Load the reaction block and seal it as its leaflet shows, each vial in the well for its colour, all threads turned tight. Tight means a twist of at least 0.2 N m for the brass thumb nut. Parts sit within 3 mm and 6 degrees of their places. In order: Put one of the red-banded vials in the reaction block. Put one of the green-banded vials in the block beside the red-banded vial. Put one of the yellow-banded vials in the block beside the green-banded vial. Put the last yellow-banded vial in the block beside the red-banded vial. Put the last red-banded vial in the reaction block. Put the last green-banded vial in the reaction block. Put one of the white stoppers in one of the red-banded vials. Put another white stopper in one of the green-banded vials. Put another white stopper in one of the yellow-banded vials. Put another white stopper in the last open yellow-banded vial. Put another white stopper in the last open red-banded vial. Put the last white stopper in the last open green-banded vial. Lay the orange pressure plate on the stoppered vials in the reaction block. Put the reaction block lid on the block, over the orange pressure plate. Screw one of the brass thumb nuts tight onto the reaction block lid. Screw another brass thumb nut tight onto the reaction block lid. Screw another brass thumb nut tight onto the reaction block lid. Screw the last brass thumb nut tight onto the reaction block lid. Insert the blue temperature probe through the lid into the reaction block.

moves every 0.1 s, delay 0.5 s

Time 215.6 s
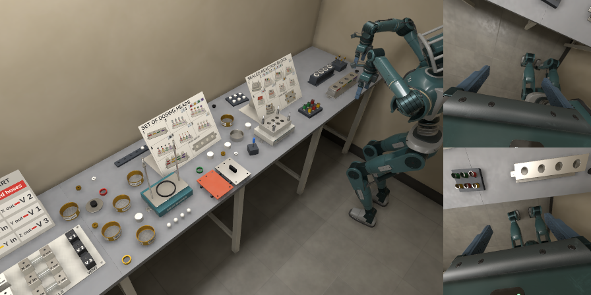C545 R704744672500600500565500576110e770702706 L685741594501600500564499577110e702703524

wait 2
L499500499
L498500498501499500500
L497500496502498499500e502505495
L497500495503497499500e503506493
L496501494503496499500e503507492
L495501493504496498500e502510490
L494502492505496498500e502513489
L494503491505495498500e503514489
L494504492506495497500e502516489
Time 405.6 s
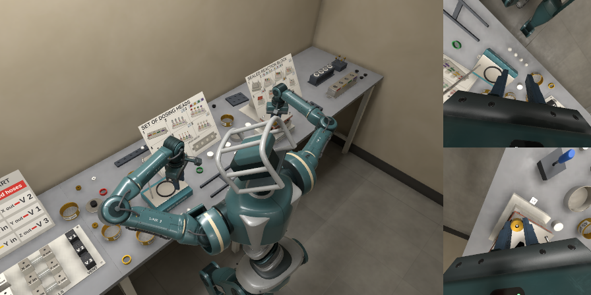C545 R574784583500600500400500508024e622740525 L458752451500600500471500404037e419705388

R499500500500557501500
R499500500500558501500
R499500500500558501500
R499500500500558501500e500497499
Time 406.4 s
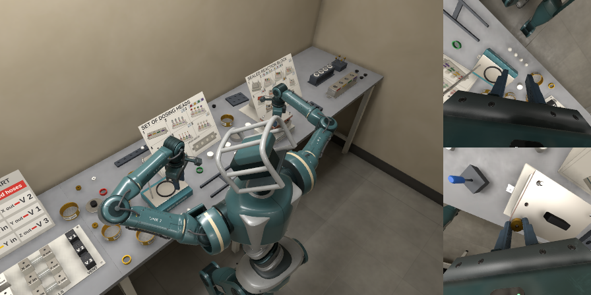C545 R575784583500600500523500597024e622740525 L458752451500600500471500404037e419704388

R499500500500558501500
R499500500500559501500
R499500500500559501500e500497500
R499500500500557501500
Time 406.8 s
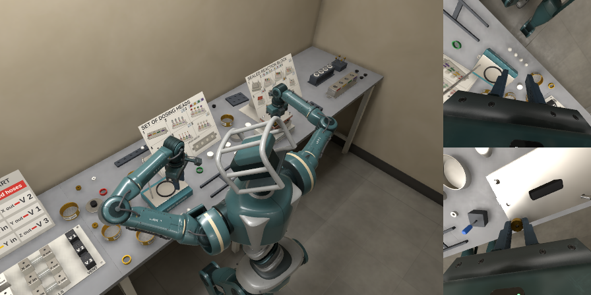C545 R574784583500600500589500545024e622740525 L458752451500600500471500404037e419705388

R500500500500557501500
R500500500500558501500
R500500500500558501500
R500500500500558501500
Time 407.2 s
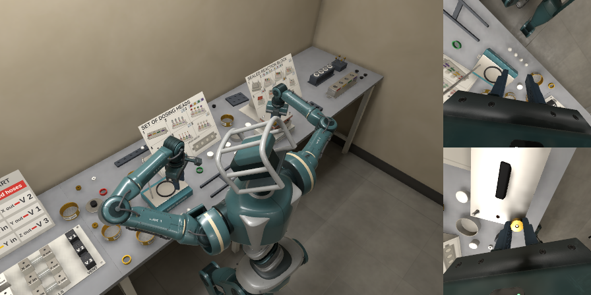C545 R574784583500600500592500460024e622740525 L458752451500600500471500404037e419705388

R500500500500558500500e500497499
R500500500500554500500
R500500500500533500500
R500500500500513500500
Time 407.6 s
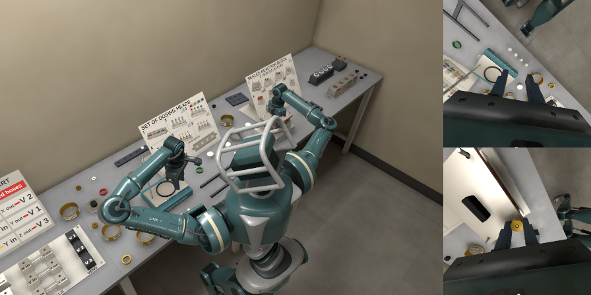C545 R574784583500600500529500404024e622740525 L458752451500600500471500404037e419704388

hold
hold
R500500500500500500510
hold
